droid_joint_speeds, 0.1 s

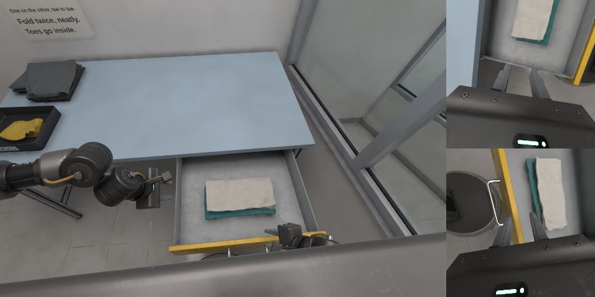R joints -3 52 -74 133 16 -54 -27, 230 -169 829, 38 39 -84, 91 -1 41, 36. L joints 56 41 -88 127 -58 -44 61, 399 146 901, 29 -34 -90, -95 2 -31, 39. Torso joints 848. Base. Head -6 56. Camera 120 -7 1531, 55 -6 -83, -10 -99 0

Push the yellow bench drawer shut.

[-0.47, -0.16, 0.10, -0.05, 0.61, 0.23, -0.85, 0.68, 0.00, 0.00, 0.00, 0.01, -0.01, -0.01, 0.01, 0.65, 0.000, 0.000, 0.000, 0.00, 0.00, 0.00]
